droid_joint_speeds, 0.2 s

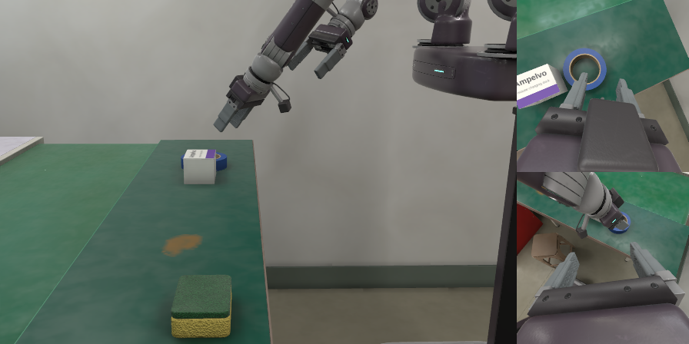R joints 32 -3 45 129 111 44 1, 378 -219 237, 66 36 -67, 57 -81 13, 94. L joints -37 56 27 57 -63 3 66, 568 -186 106, 52 -33 -79, -54 -84 0, 55. Torso joints 722. Camera 534 1132 332, -3 -97 -26, -100 3 0

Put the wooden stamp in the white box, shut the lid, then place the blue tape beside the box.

[0.00, 0.00, 0.00, -0.01, -0.01, 0.00, 0.01, 0.00, 0.00, -0.39, -0.03, 0.44, 0.03, -0.02, -0.02, 0.36, -0.001]
